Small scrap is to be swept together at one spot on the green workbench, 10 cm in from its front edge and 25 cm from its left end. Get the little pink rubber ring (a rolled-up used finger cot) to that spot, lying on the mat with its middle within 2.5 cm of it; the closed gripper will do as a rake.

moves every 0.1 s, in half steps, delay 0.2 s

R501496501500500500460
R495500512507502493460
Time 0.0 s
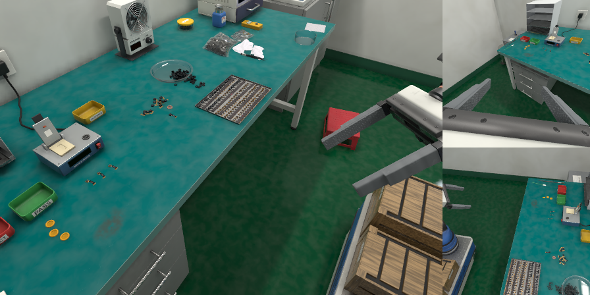C546 R554595329420557482495523597128

R485504529519502482460
R474506550530502473500
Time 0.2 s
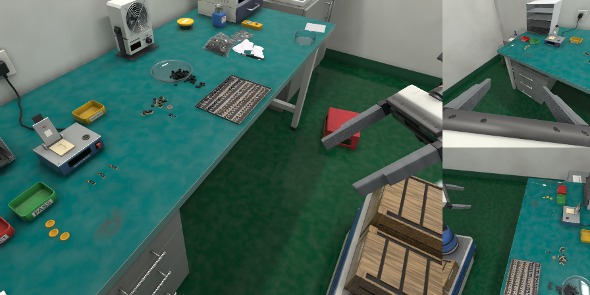C546 R554596330421559483496522598128

R465508566538504467460
R456508576542504465460
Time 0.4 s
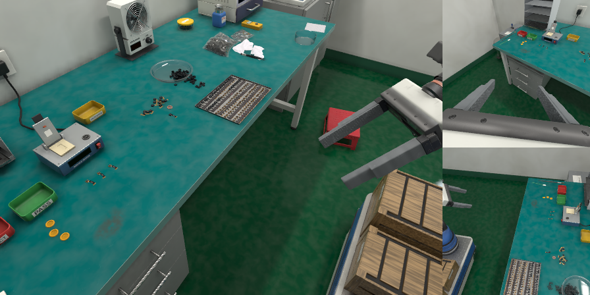C546 R551596335428568490498512599088

R445506591545500465460
R433504604544498466460
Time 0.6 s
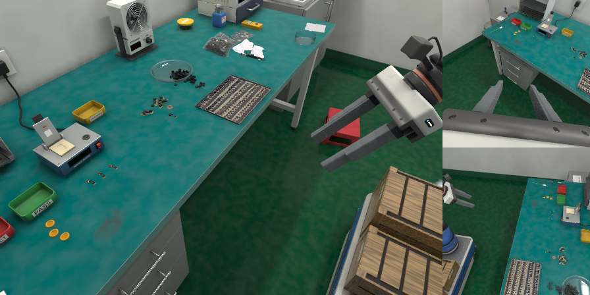C546 R546598343438578502500497600048

R428504607541494472473
R428504604536492478500
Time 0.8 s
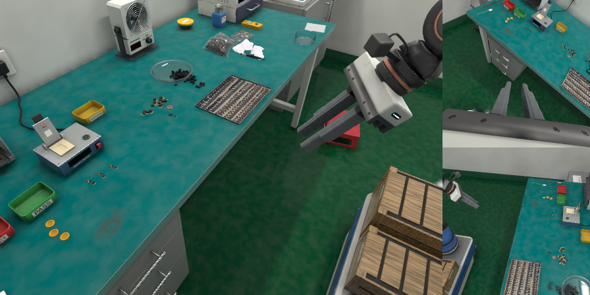C546 R539599354448584515497481598006

R428506604529492483500
R428508604525490487500
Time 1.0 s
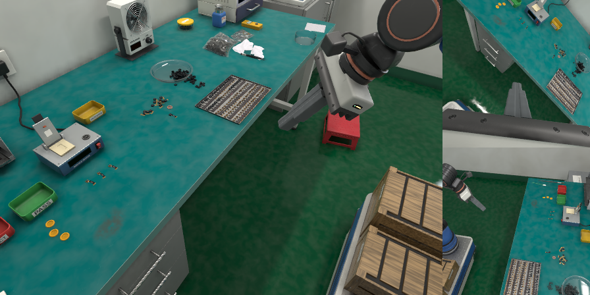C546 R531599365455586525492469595000

R426508603522488490500
R426508600521488492500
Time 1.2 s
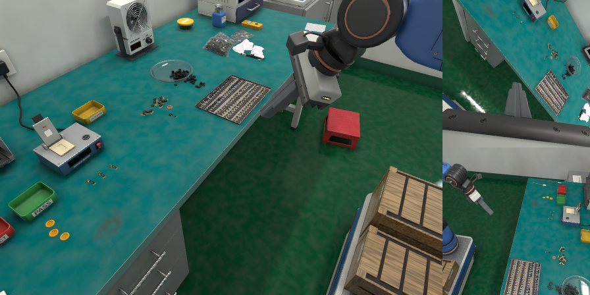C546 R523600376459586531486461591000

R426510600519488493500
R426510600517486496500
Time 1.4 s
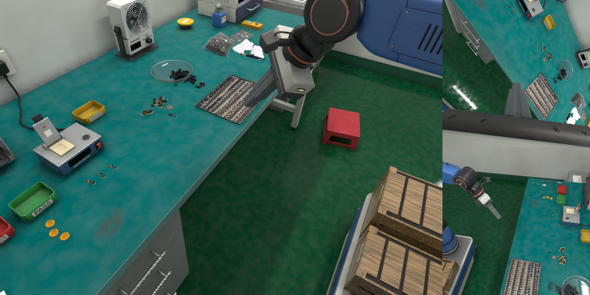C546 R515601387461585535481455587000

R425514599514486496500
R425516599514486496500
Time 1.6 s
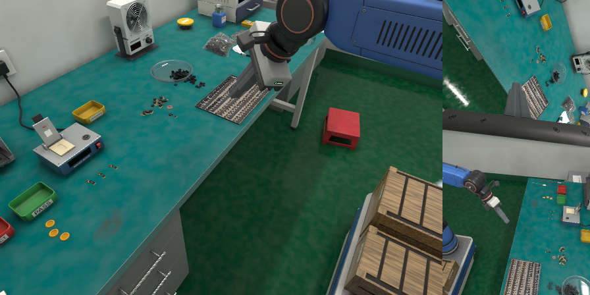C546 R507603398461584538475450583000

R425520599514484496500
R427522596511484497500
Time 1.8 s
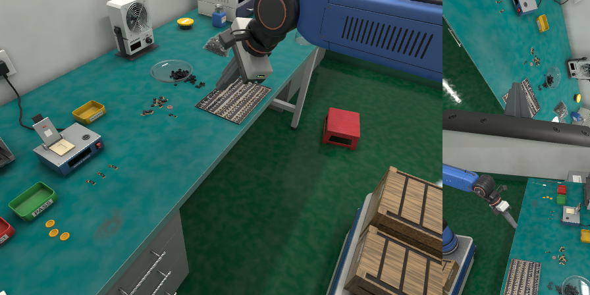C546 R498605409461583540470447579000

R429528594508484494500
R427532593507484493500
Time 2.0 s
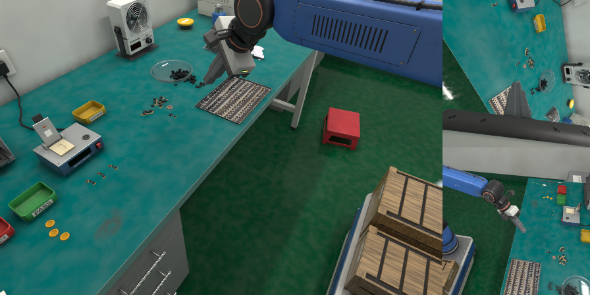C546 R490608419460582541464445575000

R428542592504484493500
R434548586499484489500
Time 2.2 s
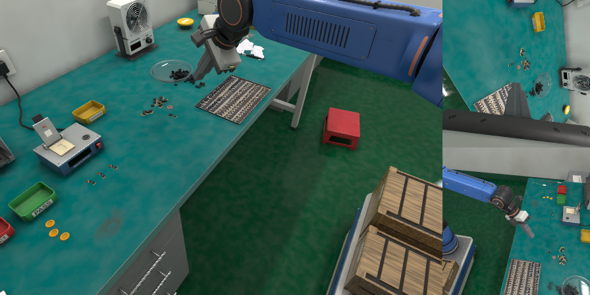C546 R482611429460583540457445572000

R438558578493482483500
R446566569489482479500
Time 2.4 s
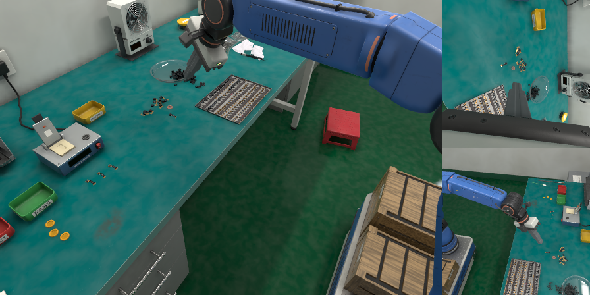C546 R474617439462585537451447569000

R460570553483486477500
R474564535478488477500
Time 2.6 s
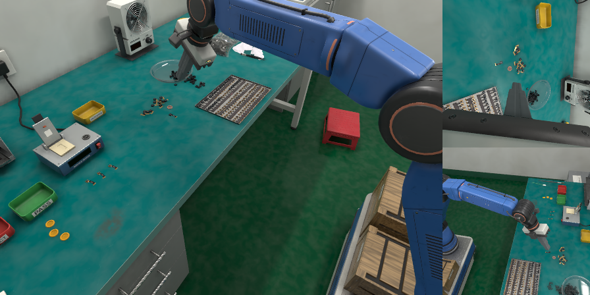C546 R468624446466589531442455567000

R484560524475488477500
R492556515475490477500
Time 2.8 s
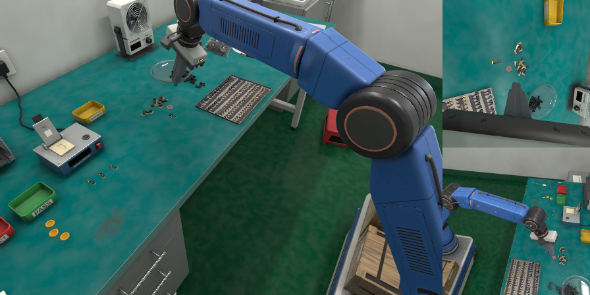C546 R465632450473594522435466568000

R495546506478492480500
R500532500482496484500
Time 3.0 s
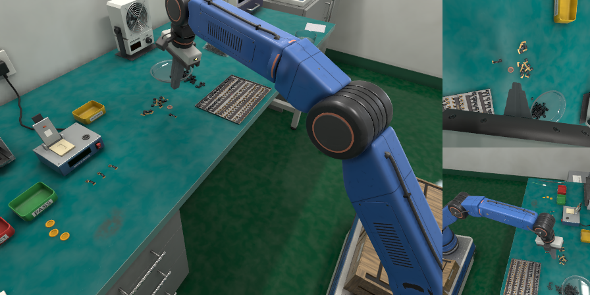C546 R464638452481597512430478568000

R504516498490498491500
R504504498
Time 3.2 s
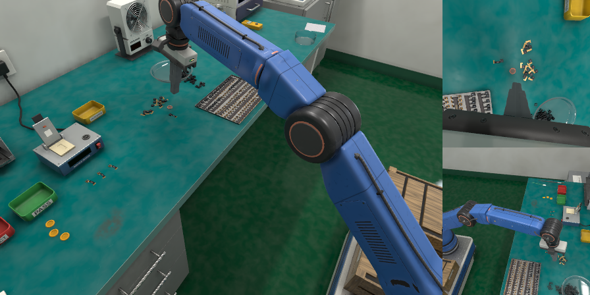C546 R463642453487599505428487568000

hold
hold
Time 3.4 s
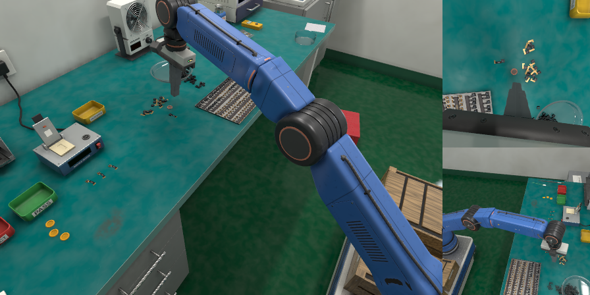C546 R463643452488599503427489568000

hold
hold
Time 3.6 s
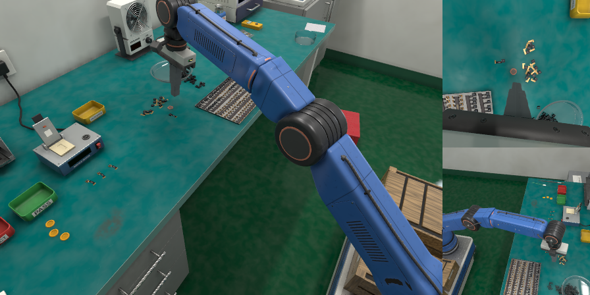C546 R464643452488599503427489568000

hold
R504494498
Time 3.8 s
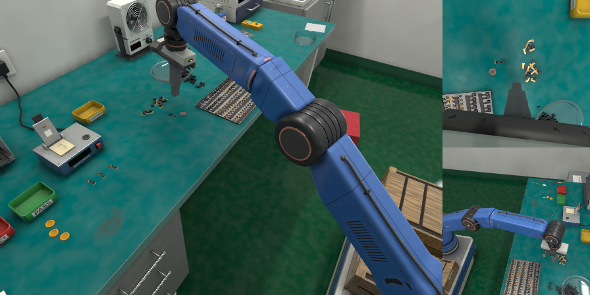C546 R463643452488599503427489568000

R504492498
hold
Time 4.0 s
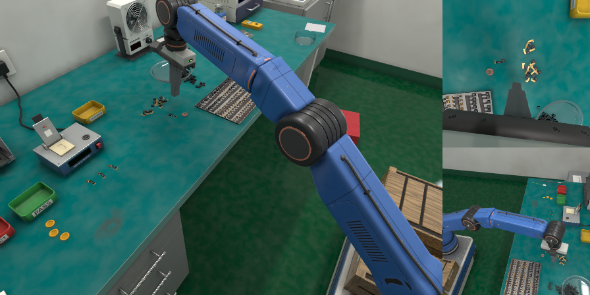C546 R464643452488599503427489568000

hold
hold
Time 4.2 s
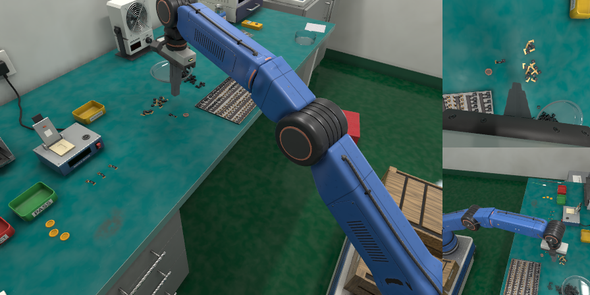C546 R464643452488599503427489568000

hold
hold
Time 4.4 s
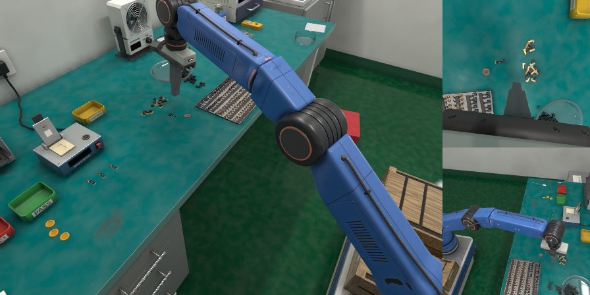C546 R464643452488599503427489568000

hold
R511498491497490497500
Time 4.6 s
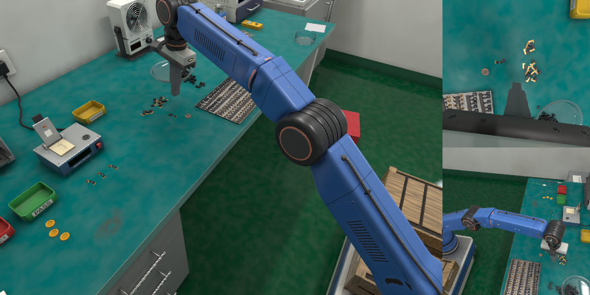C546 R464643452488599503427489568000

R523498480497478495500
R542500465495468493500
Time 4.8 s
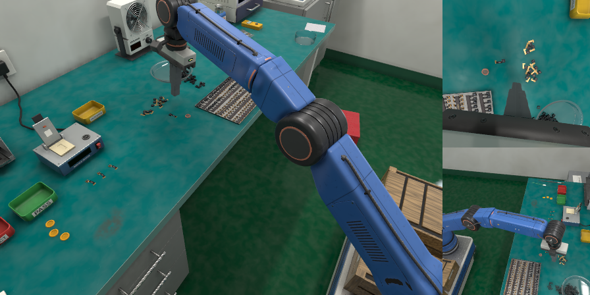C546 R464643452489599502425490566000

R557500452495466493500
R556506453495470493500
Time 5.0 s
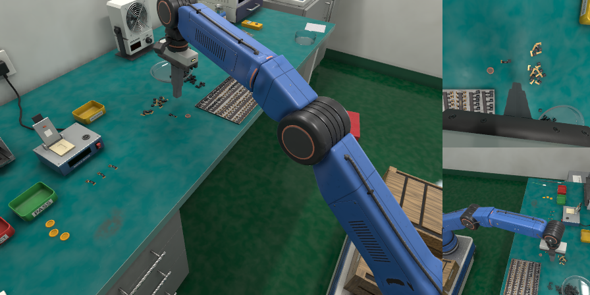C546 R468644448491600500418493557000

R542510462495476493500
R527516476494484495500
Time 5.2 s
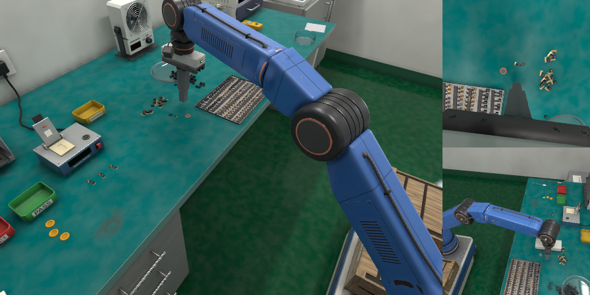C546 R474644443494600497412496547000

R518514486496488496500
R511512494
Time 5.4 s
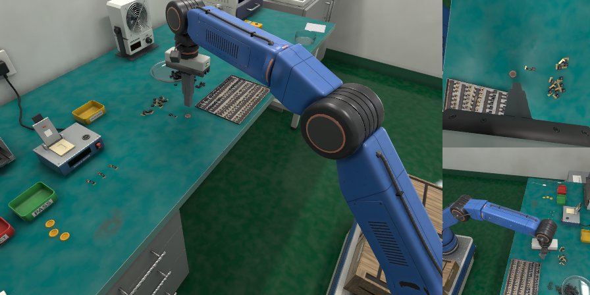C546 R477646440496600495409498541000

R504512498
R503510500
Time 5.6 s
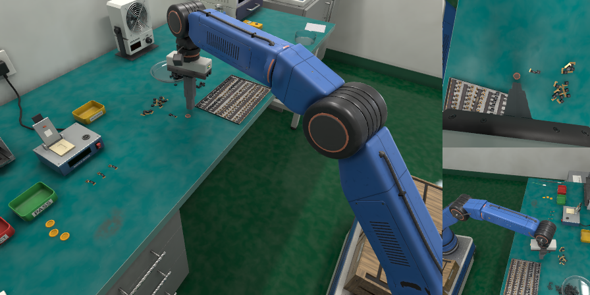C546 R478648439497600494408500538000

R501508501
R501506501
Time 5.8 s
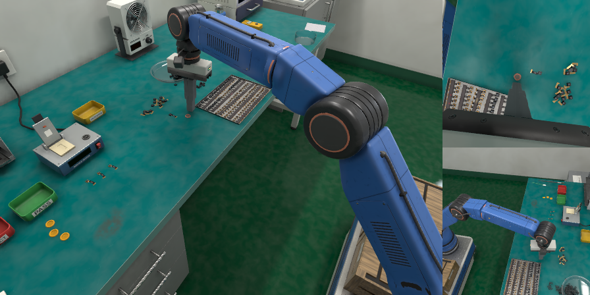C546 R478650439497600494408500538000

R501506501
R501502499
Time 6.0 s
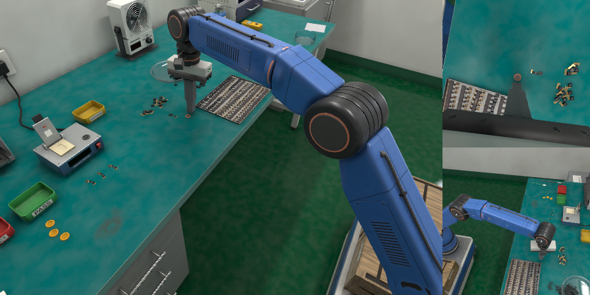C546 R478651439497600494408500538000

hold
R503496500
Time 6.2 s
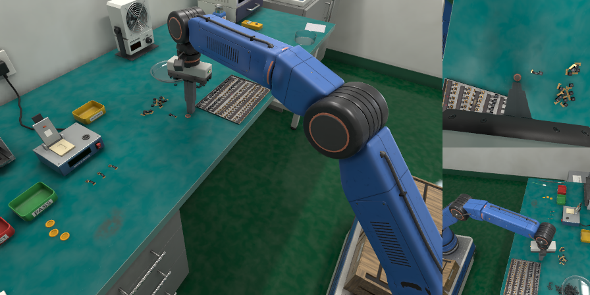C546 R478652439497600494408500538000

hold
hold
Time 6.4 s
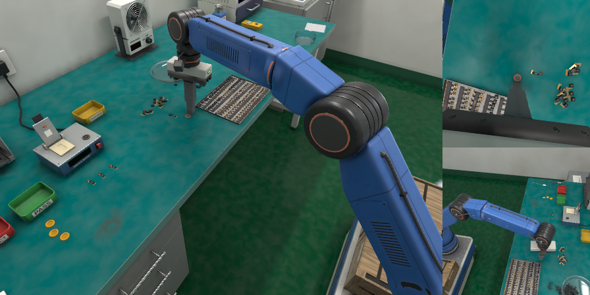C546 R478652439497600494408500538000

hold
R503500500
R503502500
hold
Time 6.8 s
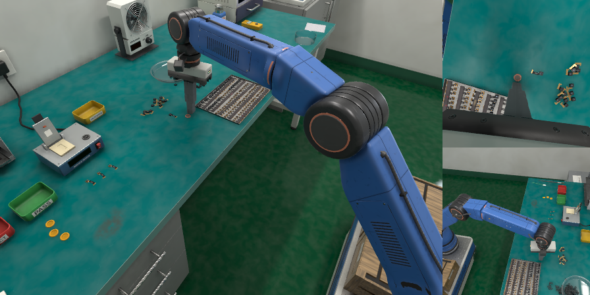C546 R478652439497600494408500538000

hold
R501502499
R500502497
R497502495
R495502490
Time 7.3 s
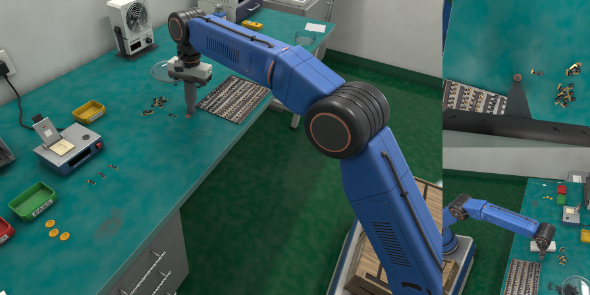C546 R478652439497600495408499538000

R495502488500498500500
R493502483
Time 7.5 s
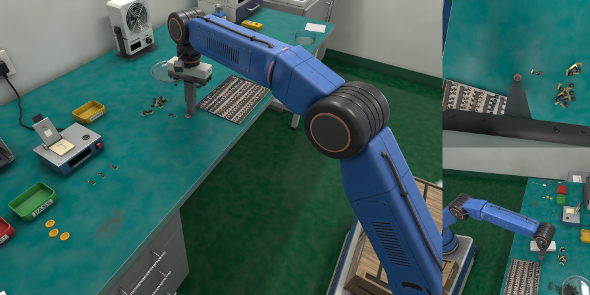C546 R478652439498600495408500539000

R493502483497498500500
R495502482
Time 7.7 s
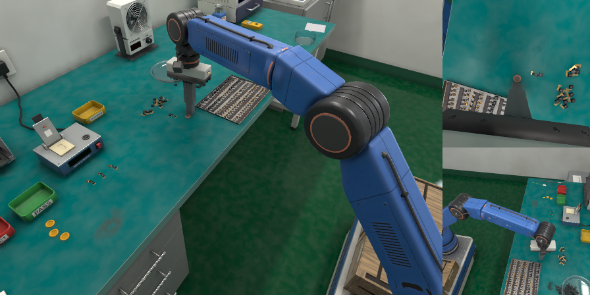C546 R477652437498600495407500538000

R496502483
R496502483
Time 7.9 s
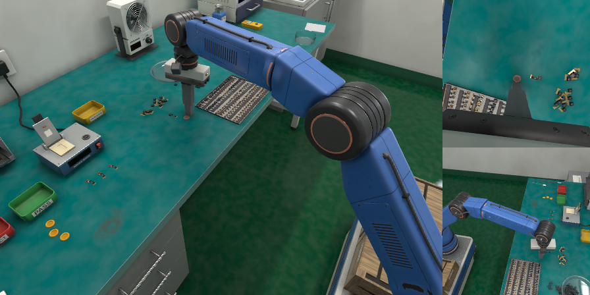C546 R476652436498600494407500537000

R495502482
R495502482
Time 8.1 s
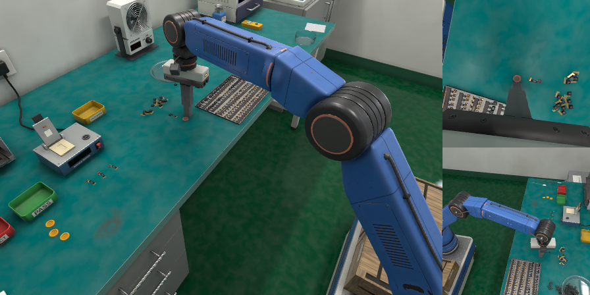C546 R476652434498600494407500537000

R495502482
R495502482
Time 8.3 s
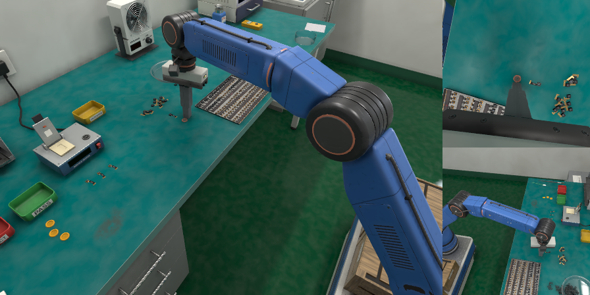C546 R475652432498600494407500537000

R495500482
R493500483
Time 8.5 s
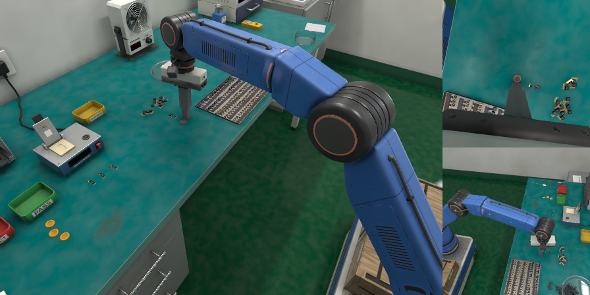C546 R474652430498600494407500537000

R495500482
R496500483
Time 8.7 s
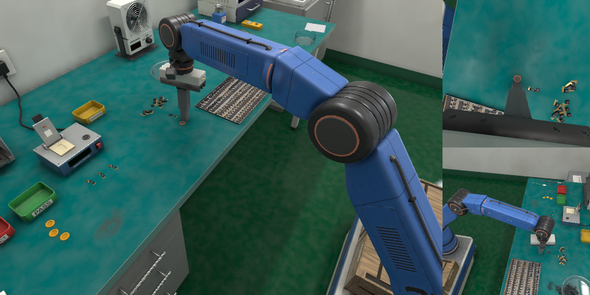C546 R473652428498600494407500537000

R496500483
R495500482
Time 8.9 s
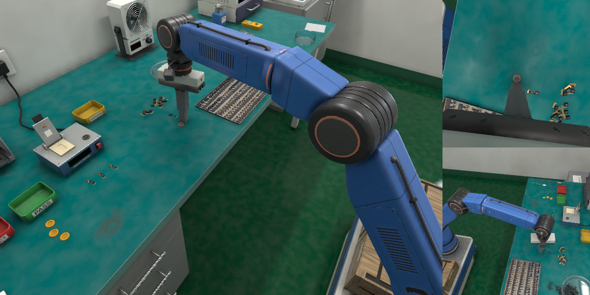C546 R473652426498600494407500537000

R495500482
R493500483
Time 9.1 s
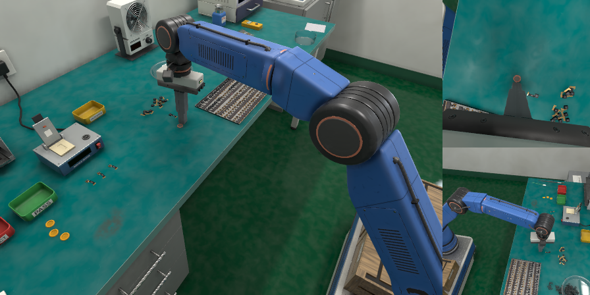C546 R472652425498600494407500537000

R495500482
R495500482
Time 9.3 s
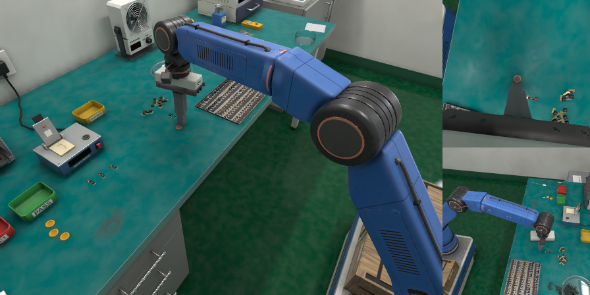C546 R471652423498600494407500537000

R496500483
R495500485
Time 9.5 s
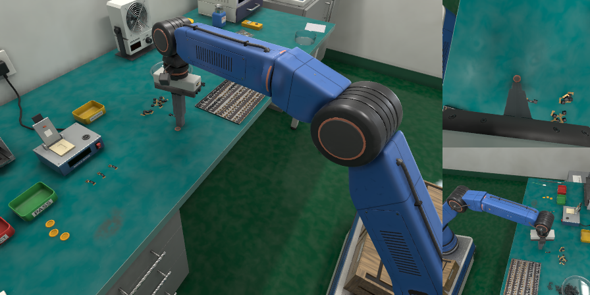C546 R470652421498600494407500537000

R495500485
R495500482
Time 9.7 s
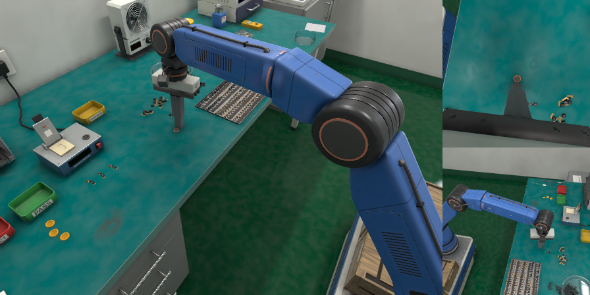C546 R470652419498600494407500537000

R495500482
R495500482
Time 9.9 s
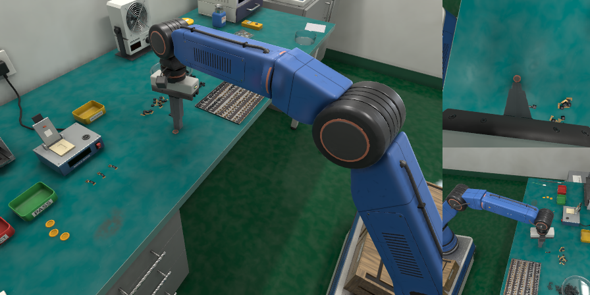C546 R469652418498600494407500537000

R495500482
R495500479
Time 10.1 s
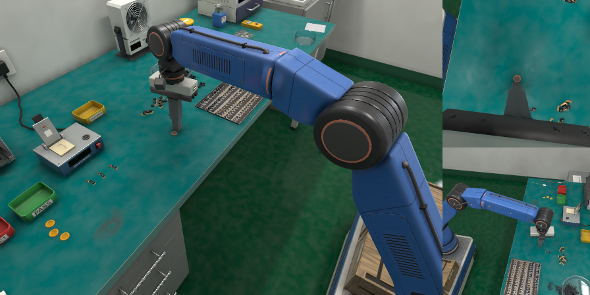C546 R468652416498600494407500537000

R495500482
R495500482
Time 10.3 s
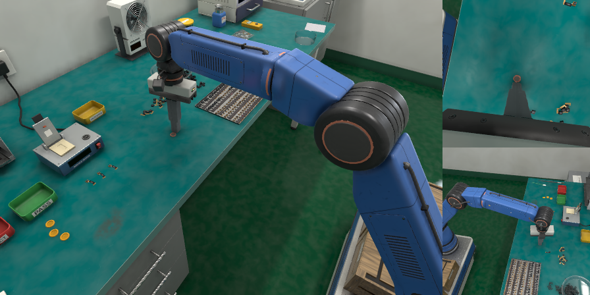C546 R468652414498600494407500537000

R495500482
R496500483
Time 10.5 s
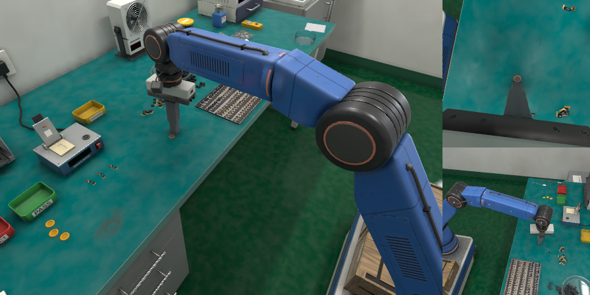C546 R467652412498600494407500537000

R495500485
R493500483
